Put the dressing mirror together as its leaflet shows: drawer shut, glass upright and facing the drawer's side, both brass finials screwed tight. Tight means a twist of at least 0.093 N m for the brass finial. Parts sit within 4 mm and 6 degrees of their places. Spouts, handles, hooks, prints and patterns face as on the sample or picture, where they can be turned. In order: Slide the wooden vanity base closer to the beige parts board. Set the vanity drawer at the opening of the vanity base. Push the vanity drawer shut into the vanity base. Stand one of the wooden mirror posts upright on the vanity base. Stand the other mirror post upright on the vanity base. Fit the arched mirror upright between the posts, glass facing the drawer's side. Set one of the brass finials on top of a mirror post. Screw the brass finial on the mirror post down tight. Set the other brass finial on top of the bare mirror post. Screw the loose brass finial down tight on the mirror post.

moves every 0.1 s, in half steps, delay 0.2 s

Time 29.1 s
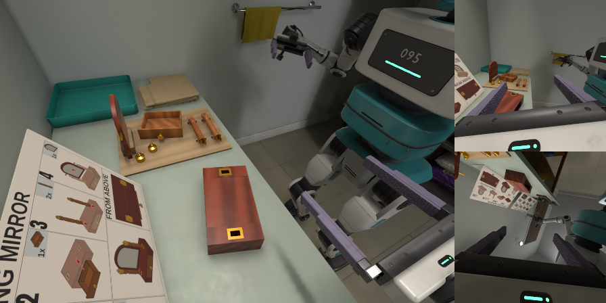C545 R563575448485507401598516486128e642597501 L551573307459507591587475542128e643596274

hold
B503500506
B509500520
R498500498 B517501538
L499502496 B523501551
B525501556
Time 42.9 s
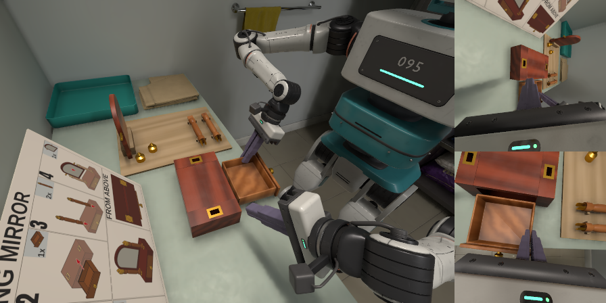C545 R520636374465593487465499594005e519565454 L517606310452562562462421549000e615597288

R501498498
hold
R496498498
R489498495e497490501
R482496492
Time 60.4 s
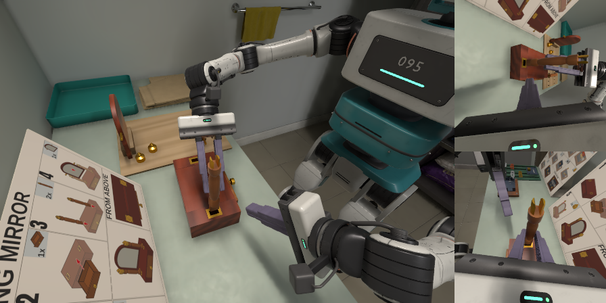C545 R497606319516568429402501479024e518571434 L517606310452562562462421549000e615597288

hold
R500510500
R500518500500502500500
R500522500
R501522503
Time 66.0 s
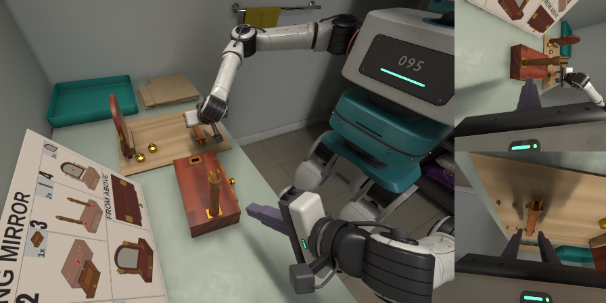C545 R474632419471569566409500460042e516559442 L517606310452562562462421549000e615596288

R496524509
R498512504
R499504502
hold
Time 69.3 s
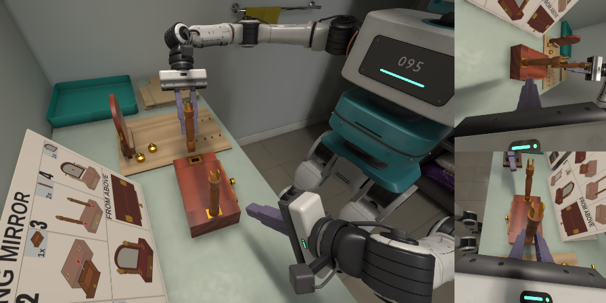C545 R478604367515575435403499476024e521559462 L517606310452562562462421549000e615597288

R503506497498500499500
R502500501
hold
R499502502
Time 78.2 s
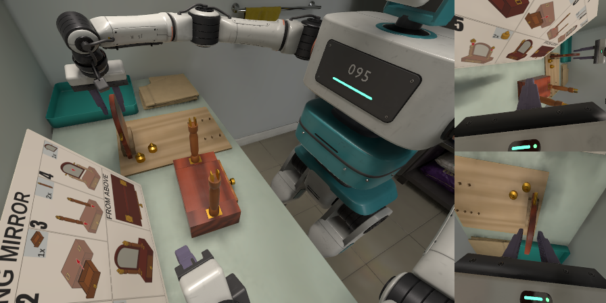C545 R413601391485593535409500460039e484543412 L483606286459562567468421553000e576595262

hold
hold
hold
hold
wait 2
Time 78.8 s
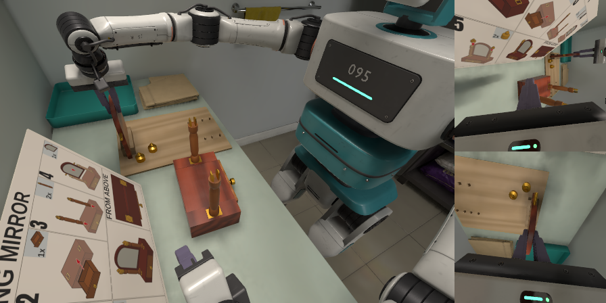C545 R413601391485593535408500460014e484543412 L483606286459562567468421553000e576595262

hold
R500482500
R500462500
R503440497500498500500
R507428492500494500500
R516420478497486495500
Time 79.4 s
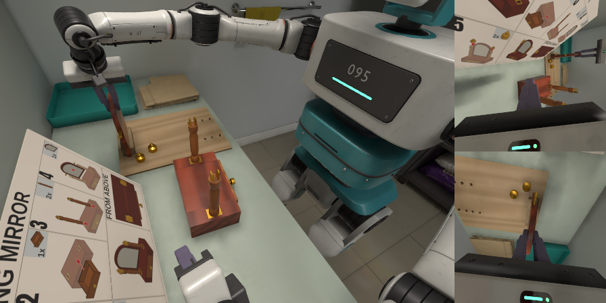C545 R413596391485593534409500459014e485539411 L483606286459562567468421553000e576595262

R525416462496474488500
R537414445494462485500
R549412434493452483500
R558412433491446482500
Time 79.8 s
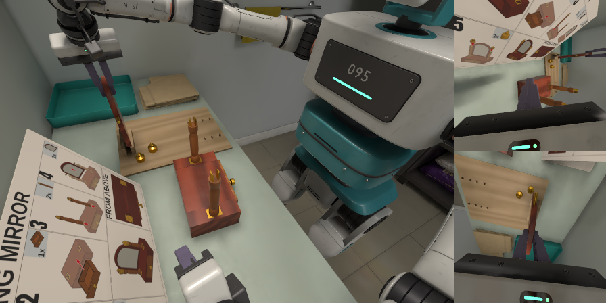C545 R417579385486595529416505446014e486530408 L483606286459562567468421553000e576595262

R563414432489442482500
R569416437487438481500e522442497
R577420439487434483500e525434508
R585426446486430485500e527438521
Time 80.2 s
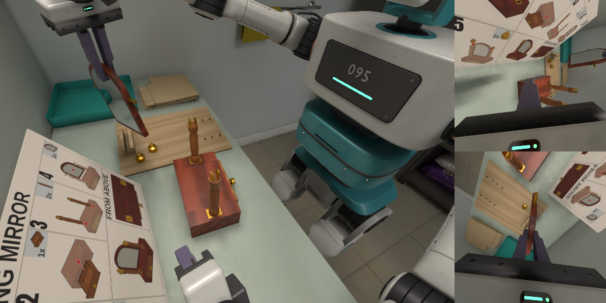C545 R431560370491598516448509415014e490519405 L483606286459562567468421553000e576595262

R592434451484424484500e529442527
R599444457482418485500e528446537
R603456463481416487500e525456544
R602472471480416491500e514476553
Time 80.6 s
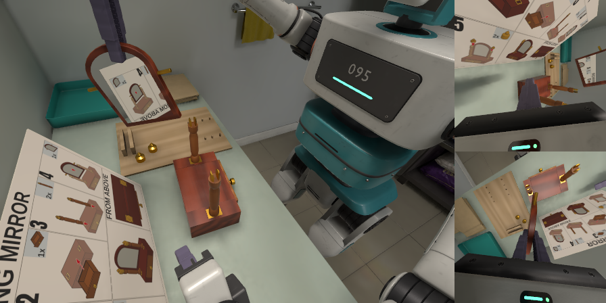C545 R450544358498600501503501400014e496506411 L483607286459562567468421553000e576595262

R600486478479414493500e503500556
R595502485478412497500e492518554
R590516488475412498500e488530555
R583534492476412503500
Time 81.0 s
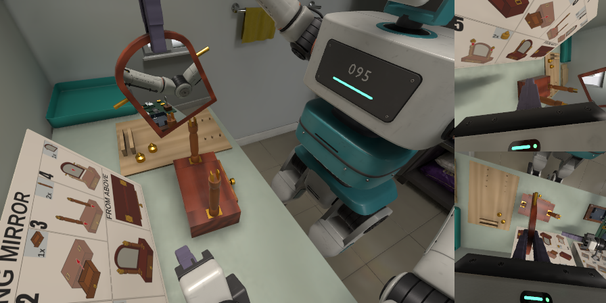C545 R473539352507599487564486424014e497505423 L483606286459562567468421553000e576595262

R572554492475414506500
R559574494475416511500
R545586498474422515500
R530592504475434517500
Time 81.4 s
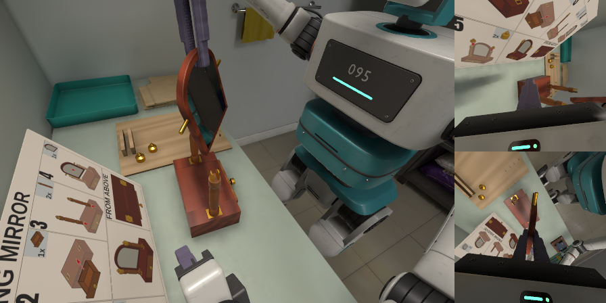C545 R489547350514596478595481476014e495512432 L483606285459562567468421553000e576595262

R515586505479450518500
R497562501487470515500
R486534497493486508500
R488514498497494503500
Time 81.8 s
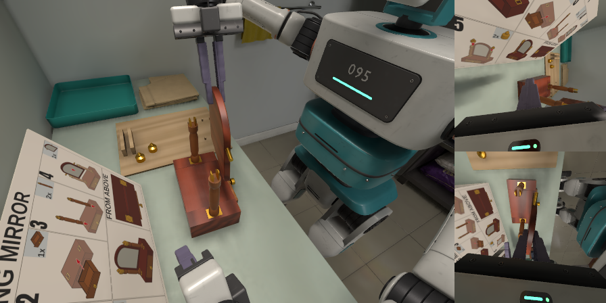C545 R496568350513593467595497531014e492528445 L483606286459562567468421553000e576595262

hold
hold
hold
hold
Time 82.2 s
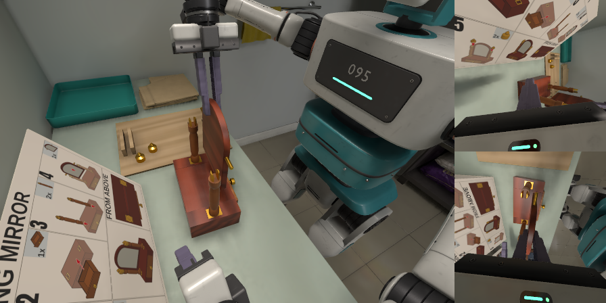C545 R494571350512593465594501535014e492530445 L483606286459562567468421553000e576595262

R491498495498500499500
R482500492496500499500
R478500491
R476502490
R478504491
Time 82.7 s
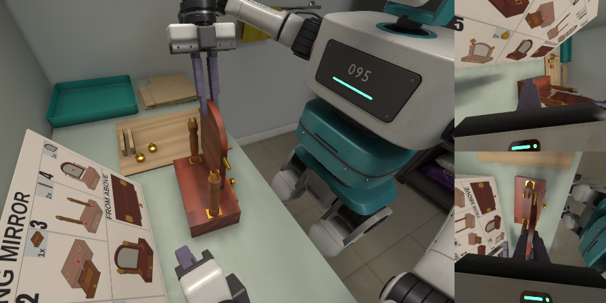C545 R491572349513592464594500535014e491530444 L483606285459562567468421553000e576595262

R484508492
R491512497
R496514499
R498518499
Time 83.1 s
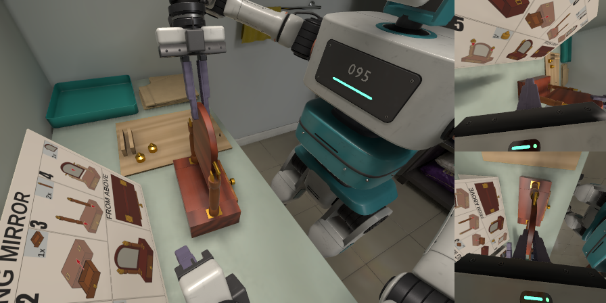C545 R487574347513592464594501535014e490531442 L483606285459562567468421553000e576595262

R500520500
R500518500
R500514500
R500508500
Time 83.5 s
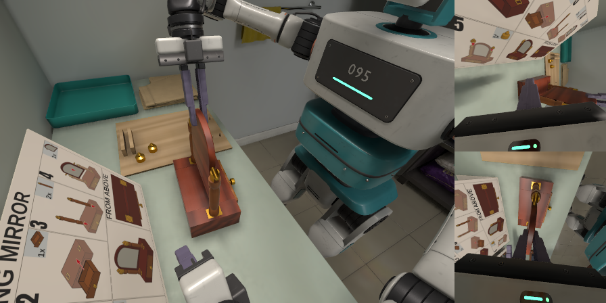C545 R486578347513592464594501535014e490533443 L483606285459562567468421553000e576595262

hold
hold
R500502500501500498526
hold
hold
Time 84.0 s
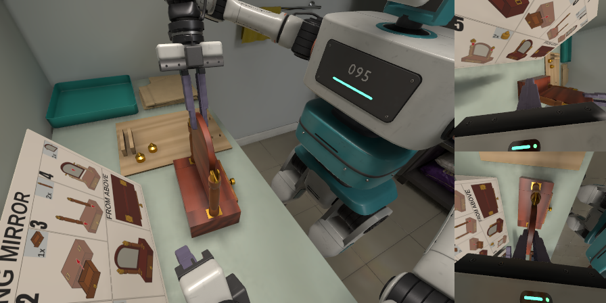C545 R486580347513592464594500535014e490534443 L483606286459562567468421553000e576595262

hold
hold
hold
hold
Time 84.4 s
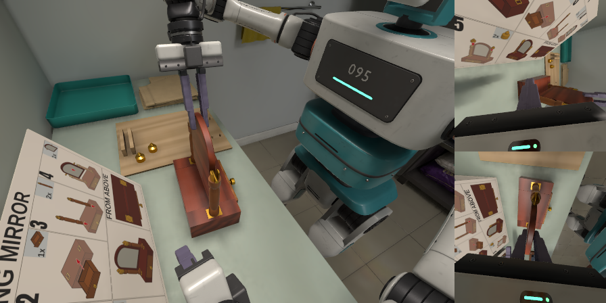C545 R486580347514593465594500535039e490534443 L483606286459562567468421553000e576595262

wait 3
R498484506
R494468513499500502500
R482450523499500504500
R465440530500500506506
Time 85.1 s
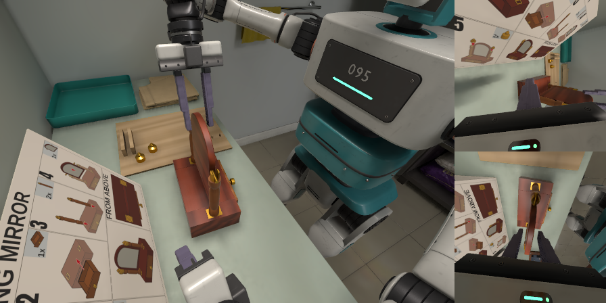C545 R486577347513592464594500535040e491533443 L483606285459562567468421553000e576595262

R439448532502500513500
R416464531503500518500e504480499
R398486527506498519500e501486492
R389506524508498520500e494494481
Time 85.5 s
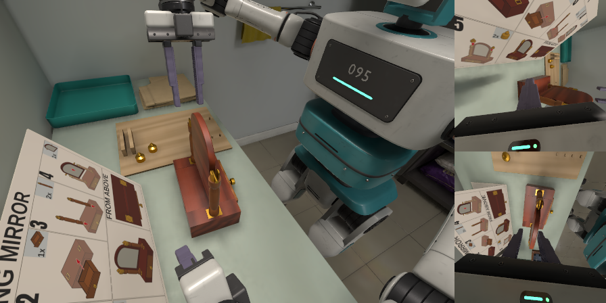C545 R475566354506593464593507535040e492529445 L483606286459562567468421553000e576595262

R389528518511498518500
R394546515513498517500
R403564514514498515500
R413578513515498511500
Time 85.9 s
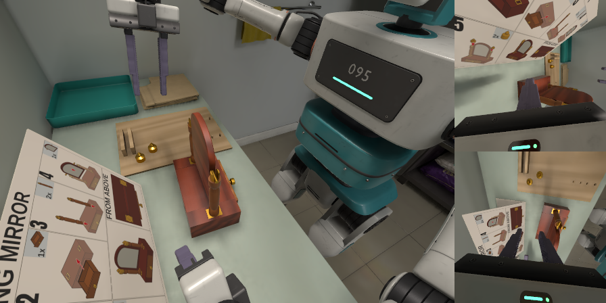C545 R451569359494595471591517538046e490529439 L483606286459562567468421553000e576595262

R428590514516498508500
R444598517517498506500
R460604527515502501500
R475606536515506494500
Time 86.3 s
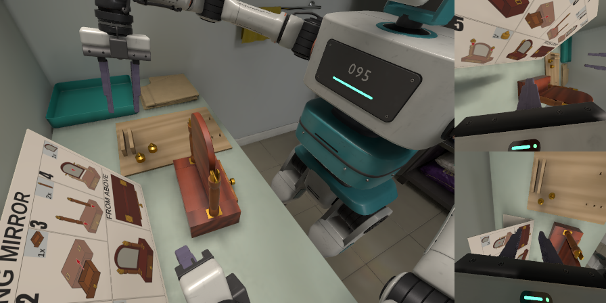C545 R435584362489597481589518541046e487533433 L483606286459562567468421553000e576595262

R489608540513508492500
R496608543512510489500
R496604543510510489500
R498594537509508491500
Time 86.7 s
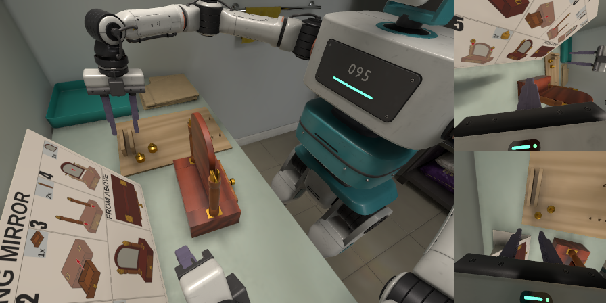C545 R429610371493600493592509539046e485544429 L483606285459562567468421553000e576595262

R501572523506506494500e499524489
R501548511503504497500
R499524504
R499508502
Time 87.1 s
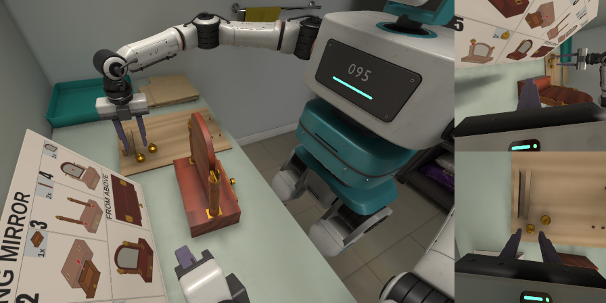C545 R429629378500600499594500534046e485551426 L483606285459562567468421553000e576595262

hold
hold
R501512498
R501526498
